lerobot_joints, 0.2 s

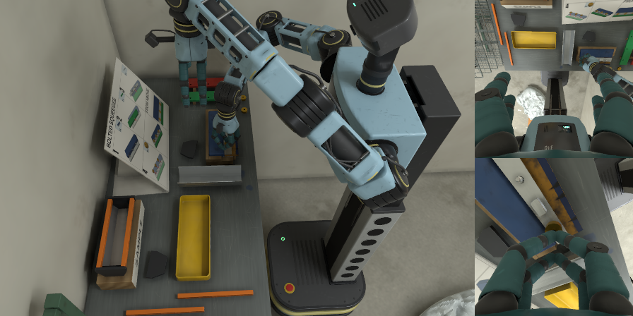R joints 68 56 -89 118 -109 75 95, 409 -178 83, 5 8 -100, -85 53 0, 0, tips 19 -2 130, 19 8 130, -19 6 131, -19 -4 131. L joints 137 -6 -112 33 -41 115 -49, 475 17 544, 0 0 -100, 0 -100 0, 112, tips 19 66 131, 19 -66 131, -19 -66 131, -19 66 131. Torso joints 787. Base. Camera 417 683 1125, -4 -60 -80, -100 5 1
{"right_j1.pos": 68.4, "right_j2.pos": 56.2, "right_j3.pos": -88.9, "right_j4.pos": 117.5, "right_j5.pos": -109.3, "right_j6.pos": 75.1, "right_j7.pos": 94.8, "right_grip.pos": 0, "right_thumb_x.pos": 18.9, "right_thumb_y.pos": -2.3, "right_thumb_z.pos": 129.7, "right_index_x.pos": 18.6, "right_index_y.pos": 7.9, "right_index_z.pos": 129.9, "right_middle_x.pos": -18.6, "right_middle_y.pos": 6.5, "right_middle_z.pos": 130.6, "right_ring_x.pos": -18.6, "right_ring_y.pos": -3.5, "right_ring_z.pos": 130.8, "left_j1.pos": 137.4, "left_j2.pos": -6.3, "left_j3.pos": -112.2, "left_j4.pos": 33.4, "left_j5.pos": -41.3, "left_j6.pos": 115.3, "left_j7.pos": -48.5, "left_grip.pos": 100, "left_thumb_x.pos": 18.6, "left_thumb_y.pos": 66.1, "left_thumb_z.pos": 131.0, "left_index_x.pos": 18.6, "left_index_y.pos": -66.1, "left_index_z.pos": 131.0, "left_middle_x.pos": -18.6, "left_middle_y.pos": -66.1, "left_middle_z.pos": 131.0, "left_ring_x.pos": -18.6, "left_ring_y.pos": 66.1, "left_ring_z.pos": 131.0, "t1.pos": 787.4, "forward.pos": 0.0, "left.pos": 0.0, "turn_left.pos": 0.0}

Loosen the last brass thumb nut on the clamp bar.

{"right_j1.pos": 66.4, "right_j2.pos": 56.0, "right_j3.pos": -86.9, "right_j4.pos": 118.0, "right_j5.pos": -114.2, "right_j6.pos": 77.7, "right_j7.pos": 135.3, "right_grip.pos": 0, "right_thumb_x.pos": 18.9, "right_thumb_y.pos": 11.7, "right_thumb_z.pos": 122.2, "right_index_x.pos": 18.6, "right_index_y.pos": -15.1, "right_index_z.pos": 117.0, "right_middle_x.pos": -18.6, "right_middle_y.pos": -17.6, "right_middle_z.pos": 116.5, "right_ring_x.pos": -18.6, "right_ring_y.pos": 20.5, "right_ring_z.pos": 115.7, "left_j1.pos": 137.4, "left_j2.pos": -6.2, "left_j3.pos": -112.2, "left_j4.pos": 33.8, "left_j5.pos": -41.3, "left_j6.pos": 115.2, "left_j7.pos": -48.4, "left_grip.pos": 100, "left_thumb_x.pos": 18.6, "left_thumb_y.pos": 66.1, "left_thumb_z.pos": 131.0, "left_index_x.pos": 18.6, "left_index_y.pos": -66.1, "left_index_z.pos": 131.0, "left_middle_x.pos": -18.6, "left_middle_y.pos": -66.1, "left_middle_z.pos": 131.0, "left_ring_x.pos": -18.6, "left_ring_y.pos": 66.1, "left_ring_z.pos": 131.0, "t1.pos": 787.8, "forward.pos": 0.1, "left.pos": -0.1, "turn_left.pos": 0.0}
